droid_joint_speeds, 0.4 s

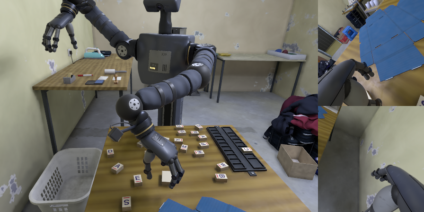R joints -7 132 30 113 111 -60 44, 478 -274 367, 0 0 -100, 100 0 0, 96, tips 15 -12 123, 21 106 124, 4 106 125, -13 107 122, -28 104 102. L joints 84 10 -94 37 58 -100 117, 693 246 60, 0 0 -100, 1 -100 0, 54, tips 15 -12 124, 23 -81 125, 6 -81 126, -10 -40 66, -22 -39 60. Torso joints 649. Base. Camera 1116 400 465, -86 -34 -38, -38 93 3

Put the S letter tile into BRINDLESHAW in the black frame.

[0.00, 0.00, 0.00, 0.00, 0.00, 0.00, 0.00, 0.00, 0.000, 0.000, 0.000, 0.000, 0.000, 0.000, 0.000, 0.000, 0.000, 0.000, 0.000, 0.000, 0.000, 0.000, 0.000, 0.01, 0.03, -0.02, 0.15, -0.09, 0.23, -0.34, 0.44, 0.000, 0.000, 0.000, 0.000, 0.000, 0.000, 0.000, 0.000, 0.000, 0.000, 0.000, 0.000, 0.000, 0.000, 0.000, 0.000, 0.000, 0.000, 0.000]
